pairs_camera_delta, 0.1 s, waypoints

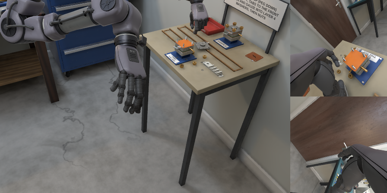R -58 4 757, -38 87 31, 56 49 -67, 96, tips 15 -12 123, 26 105 124, 5 106 125, -16 106 122, -40 102 103. L 252 -335 1417, -2 75 66, -21 -65 73, 23, tips 15 -20 109, 23 -72 110, 5 -43 75, -11 -40 66, -27 -38 60. Base. Camera 797, 3 -75 -66

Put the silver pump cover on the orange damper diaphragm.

R: position x=+0 y=-1 z=-1 | L: position x=+10 y=-3 z=+4 rotation rx=+0.2 ry=-8.0 rz=-7.7 grip=-1 thumb thumb_x=+0 thumb_y=-1 thumb_z=-1 index index_x=+0 index_y=+1 index_z=-1 middle middle_x=+0 middle_y=+0 middle_z=+0 ring ring_x=+0 ring_y=+0 ring_z=+0 little little_x=+0 little_y=+0 little_z=+0 | base forward=+0 left=+0 turn_left=+0.0
